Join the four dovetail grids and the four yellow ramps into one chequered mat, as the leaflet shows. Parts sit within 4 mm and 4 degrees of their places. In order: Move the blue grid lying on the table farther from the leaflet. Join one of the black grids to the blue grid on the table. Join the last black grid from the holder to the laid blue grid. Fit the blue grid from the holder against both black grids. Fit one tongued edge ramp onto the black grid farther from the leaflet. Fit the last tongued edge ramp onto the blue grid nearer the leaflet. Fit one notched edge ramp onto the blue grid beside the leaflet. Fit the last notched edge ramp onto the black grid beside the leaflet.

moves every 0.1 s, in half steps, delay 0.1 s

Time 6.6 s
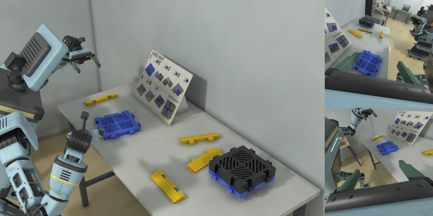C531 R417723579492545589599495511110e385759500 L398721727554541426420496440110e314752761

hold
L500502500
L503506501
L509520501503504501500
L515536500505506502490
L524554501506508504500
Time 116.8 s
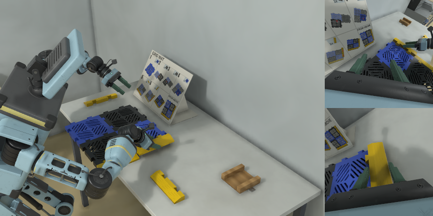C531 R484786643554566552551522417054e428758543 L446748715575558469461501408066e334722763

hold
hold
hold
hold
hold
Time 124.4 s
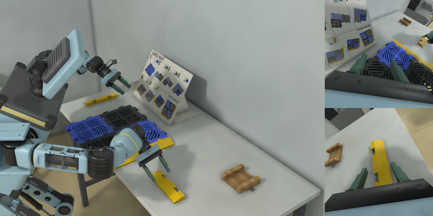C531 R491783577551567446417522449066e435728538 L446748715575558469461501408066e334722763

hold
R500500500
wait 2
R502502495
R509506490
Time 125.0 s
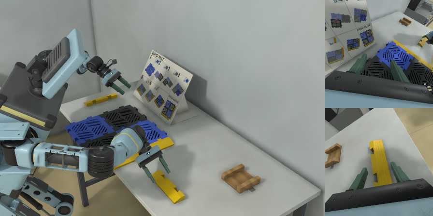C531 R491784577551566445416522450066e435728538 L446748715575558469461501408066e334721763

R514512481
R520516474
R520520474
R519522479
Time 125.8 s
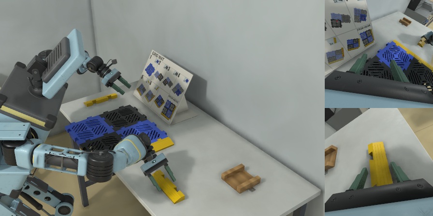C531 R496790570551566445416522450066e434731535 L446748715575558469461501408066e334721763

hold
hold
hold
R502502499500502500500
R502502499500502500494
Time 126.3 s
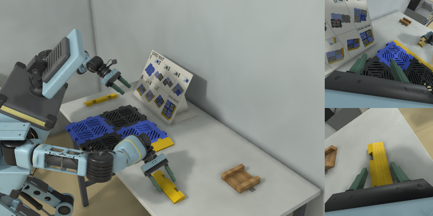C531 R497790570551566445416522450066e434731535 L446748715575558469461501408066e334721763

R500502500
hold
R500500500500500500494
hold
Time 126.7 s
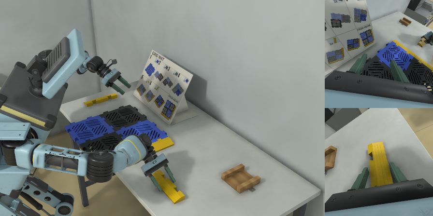C531 R497790570550566444416522451055e434731536 L446748715575558469461501408066e334721763

R500500500500500500494
hold
R500500500500500500494
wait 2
R500498500
R500492500
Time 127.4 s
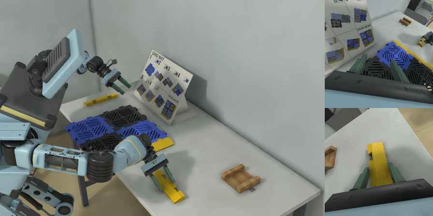C531 R497790570550566444416522451054e434731536 L446748715575558469461501408066e334721763

R500486500
R500480500
R502472499
R504462498
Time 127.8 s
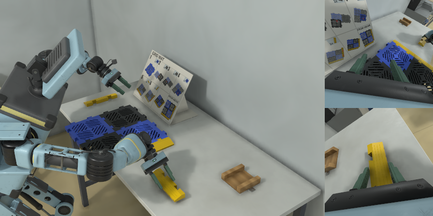C531 R497787570550566444416522451054e434730535 L446748715575558469461501408066e334721763

R507452497
R509444496
R511444495
R510450498e499468498
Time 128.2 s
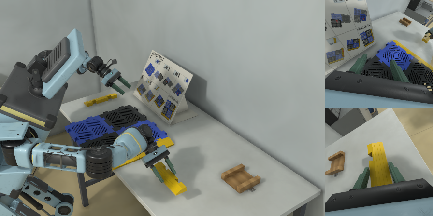C531 R498776569550567444416522451054e434725534 L446748715575558469461501408066e334721763

R508462499
R506476500
R504488498
hold
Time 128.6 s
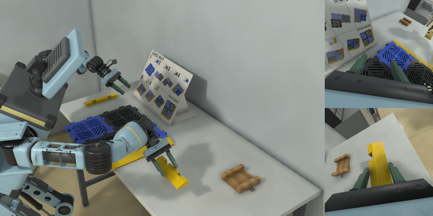C531 R500769569550567444416522451054e434720534 L446748715575558469461501408066e334721763

hold
R500500500
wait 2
B502499503
B507496514
B514492528
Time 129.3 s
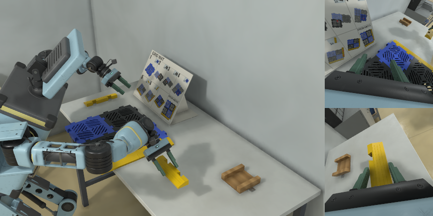C531 R502769571551566445417522450054e436720535 L446748716576558470463501407066e333721762

B521488543
B527485555
B532483564
B535482570
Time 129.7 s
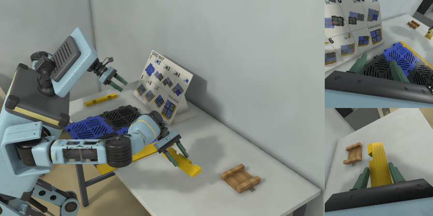C531 R516769588557567452424522439054e452720543 L441748725579558480475501403066e325721758

B536482573
B535482572
B534482569
B531484562
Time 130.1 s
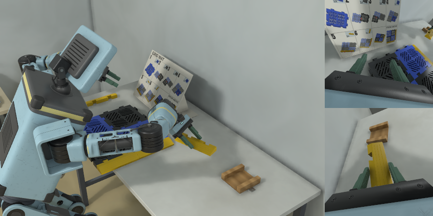C531 R533769622566567466438522424054e481720563 L431748740582558497496501400066e311721747

B526486553
B519489541
B512493526
B505497511
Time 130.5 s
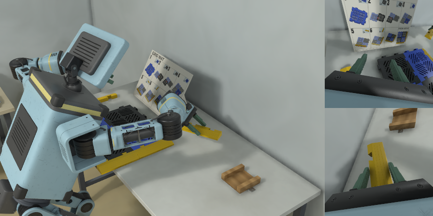C531 R541769647570567476450522416054e499720583 L423748748581558509511501401066e302721736

hold
hold
hold
hold
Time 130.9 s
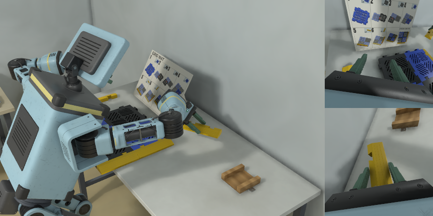C531 R541769648571567476451522416054e501720585 L422748749581558510512501401066e301721735

hold
R500496500500498500500
R499492503500496500500
R498482505500492500500
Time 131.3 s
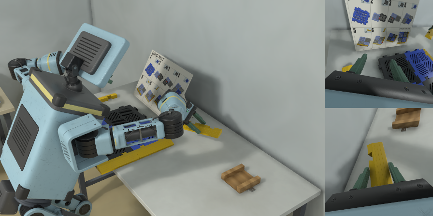C531 R541768648571567477452522415054e501719585 L422748749581558510512501401066e301721735

R497472508500488500500
R496458510500480500500
R493450514500472500500
R488450518500466500500
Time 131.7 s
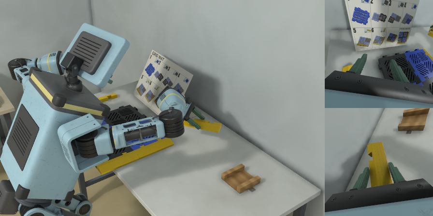C531 R541762650573567486462522410054e502716583 L422748749581558510512501401066e301721735

R485452521500464500500
R482456525502464499500
R480462526502462499500
R479470526500462500500
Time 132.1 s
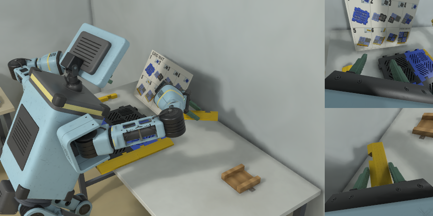C531 R537752655574567506488523403054e503711576 L422748749581558510512501401066e301721735

R475472528500462500500e500482474
R472476527500462500500e500486478
R470478528500462500500e500488474
R469484528500462500500
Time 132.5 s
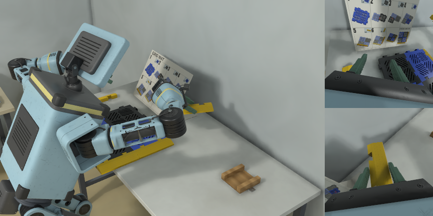C531 R532746661569567527515522404054e503708571 L422748749581558510512501401066e301721735

R467486529500462500500
R466488527502462499500
R466492527502462499500
R465494530500460500500
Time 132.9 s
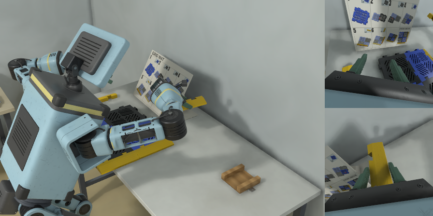C531 R525743667559567545542523412054e503707567 L422748749581558510512501401066e301722735

R463498531500462500500
R462500529500462500500e501502491
R464502528500462500500e500502496
R464504528500462500500e501506497
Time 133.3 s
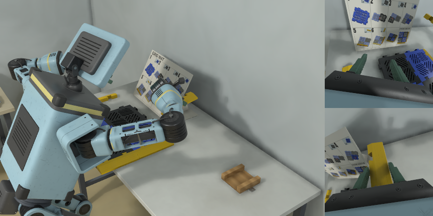C531 R517743674544567560565522428054e503708565 L422748749581558510512501401066e301722735

R463510526500462500500e502512499
R465510526503462501500e501510497
R467514525501462502500
R467516525500462500500
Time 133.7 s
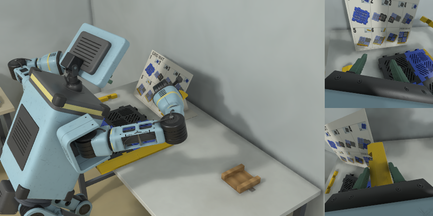C531 R509745680525567570583523449054e503710564 L422748749581558510512501401066e301721735

R466520523500460500500
R470524521500462500500
R474526520500462500500
R473528518502462499500
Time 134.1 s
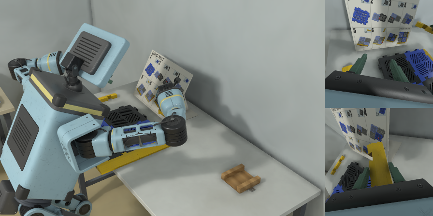C531 R502750684503567574594523475054e504714566 L422748749581558510512501401066e301722735

R475530517502462499500
R478536514500462500500
R481538512500462500500
R482544510501460497500
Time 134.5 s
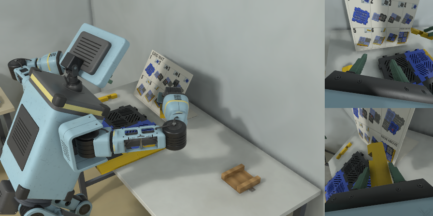C531 R497757688482567572597524502054e504722570 L422748749581558510512501401066e301722735

R485546506501462497500
R489552505500462500500
R491558504500464500500
R492562501500466500500
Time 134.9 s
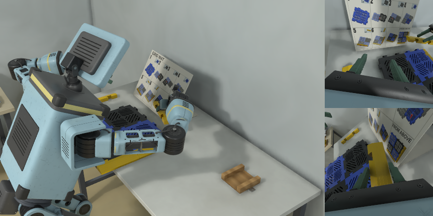C531 R494769689460566563591524533054e502735579 L422748749581558510512501401066e301722735

R496560500501470497500
R497550499501476497500
R497540499500482500500
R499524498500490500500
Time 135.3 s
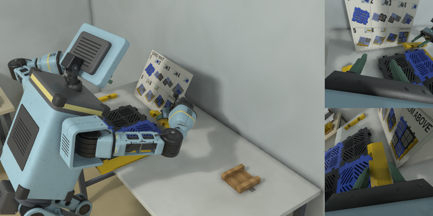C531 R493780689450566556584523549054e500741584 L422748749581558510512501401066e301722735

R500514500
hold
R500502500
hold
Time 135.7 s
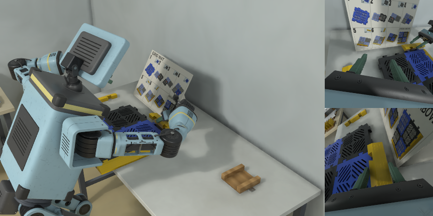C531 R492782689448566554583523551054e499743586 L422748749581558510512501401066e301722735

hold
R500500500500498500500
hold
R500498500
hold
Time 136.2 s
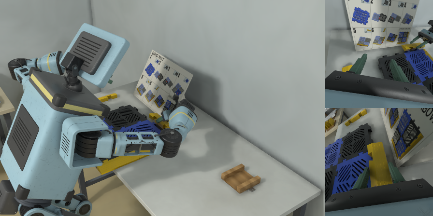C531 R493782689448566554582523552054e499743586 L422748749581558510512501401066e301722735

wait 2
R500502500
R497504499498500501500
R495506498
R493508499497500499500
R495512498
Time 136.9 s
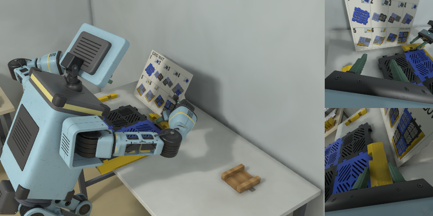C531 R492783689448567553582524551054e499743586 L422748749581558510512501401066e301722735

R497512499
R499514498
R500512500
R500508500
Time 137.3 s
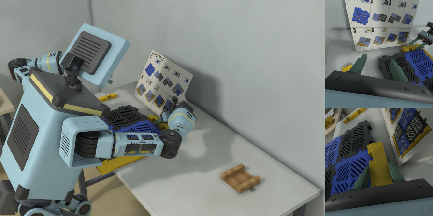C531 R491786688448567553583524551054e499744586 L422748749581558510512501401066e301722735

R500504500
R500502500
hold
hold
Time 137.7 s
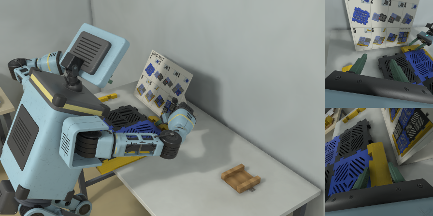C531 R491787689448567553583524551054e498745586 L422748749581558510512501401066e301722735

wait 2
R498504501
R497508499
R497510497499500498500
R499508498
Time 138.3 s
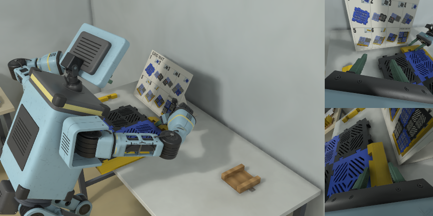C531 R491788688448568552583523551054e498745586 L422748749581558510512501401066e301722735

hold
R500502500
hold
hold
R500500500500500500512
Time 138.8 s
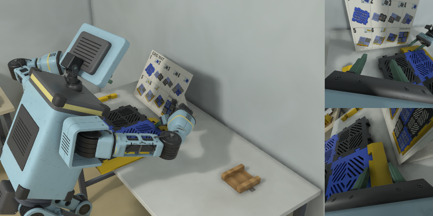C531 R491789688449568552583523551054e498745586 L422748749581558510512501401066e301722735

hold
hold
hold
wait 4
R501498497 L497496499
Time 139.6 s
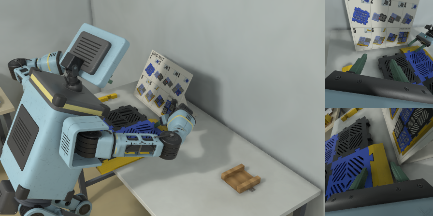C531 R491789688449568552583523551066e498745586 L422748749581558510512501401066e301722735

R505494496 L495492498500498504500
R509488490 L487486495496496510500
R515480483 L479480492494494516500
R520470474500502500500 L469478489492492523500
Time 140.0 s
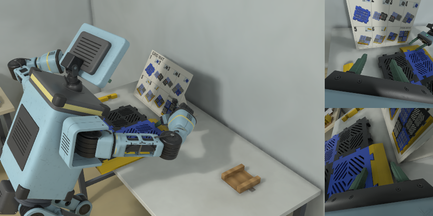C531 R492787687449568552583523551066e499745585 L420746748578562510514499401066e301721735

R523462462502506499500e515476454 L460482489490490528500
R527458445504514498500e519472427 L453494492487488531500
R528454432504522498500 L448508496485484530500
R525452420506528498500 L447526507483482522500
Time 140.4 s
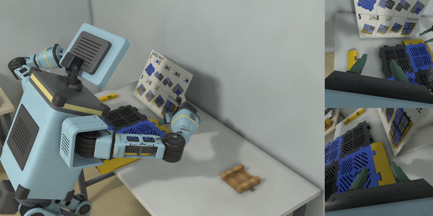C531 R497779677454568557587521545066e502740574 L411743746563577510522495403066e303721736

R524450412507532495500 L448542520484480513500
R524454407507534495500 L454560535486480504500
R527456404507534495500 L462572549491480493500e455506460
R527458404507534495500 L470580558497480484500
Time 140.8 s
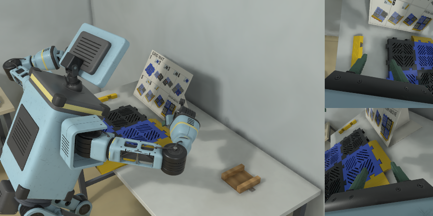C531 R504768655474566571597516520066e501733541 L400756753556582510539485409066e295721729

R526460402506534493500 L477582560501480478500
R526464402504534494500 L483584557503482477500
R527464400504536494500 L490582552504486479500
R529468399503536492500 L494570542504488483500e494508496
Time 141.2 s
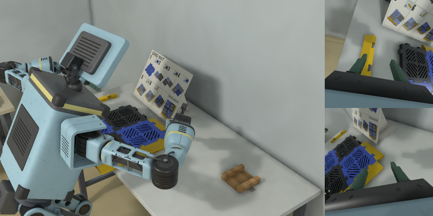C531 R509760637494564577599511498066e494729523 L396772764566573519547480414066e290721724

R529468399505536491500 L495554530503490488500
R528470397503536492500 L496532517503494492500
R529472394503536492500 L497516508
R528478397503534492500 L499506503
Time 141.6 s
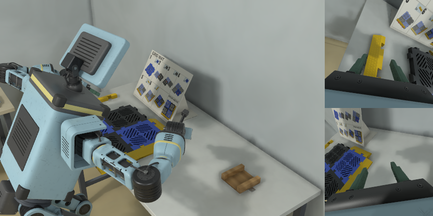C531 R515753614520561577595506471066e478724503 L395782769570567524550478416066e290722724

R527482404501534493500 L501502502500500500500
R522486419500528494500
R517490438500520494500
R511496460500514496500e470502485
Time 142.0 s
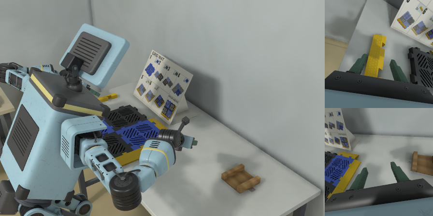C531 R521749595540558571587501450066e462720490 L395782769570567525550478416066e290722724

R507500480e483504492
R502500495500502500500
hold
hold
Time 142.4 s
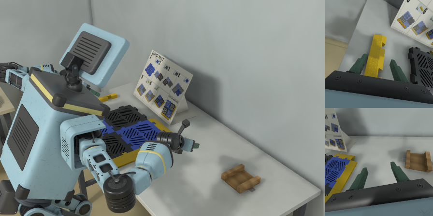C531 R522749591544558569584500446066e457720488 L395782769570567525550478416066e290722724

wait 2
L501504502
L504510505
L510520509500498500500
L515526511
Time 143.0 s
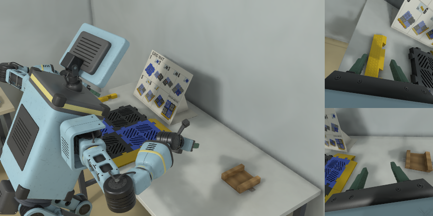C531 R522749591544558569584500446066e457720488 L395784770570567525550478416066e292722726

L520528511500498500500
L521524508
L518516506
L510508504
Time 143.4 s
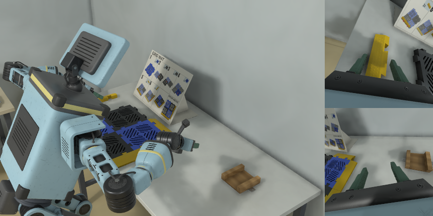C531 R522749591544558569584500446066e457720488 L399789772570567525551478417066e295723730

hold
hold
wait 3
L500502500
L498504501500500500494
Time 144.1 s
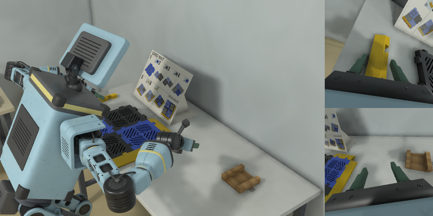C531 R522749591544558569584500446066e457720488 L400790772570567526551478417066e297723731

hold
L500502500500500500494
hold
L500500500500500500494
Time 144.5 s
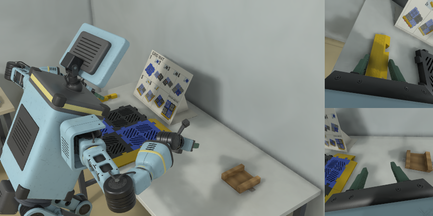C531 R522749591544558569584500446066e457720488 L400790773570567526551478417055e297723731

hold
L500500500500500500494
L500498500
L500494500
L500486500
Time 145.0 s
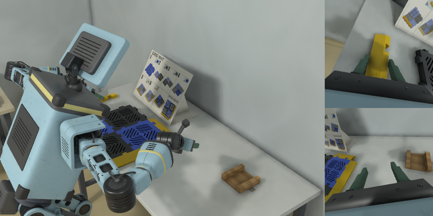C531 R522749591544558569584500446066e457720488 L400790773570567526551478417054e297723731

L500480500
L500476500
L500476500
L502484499
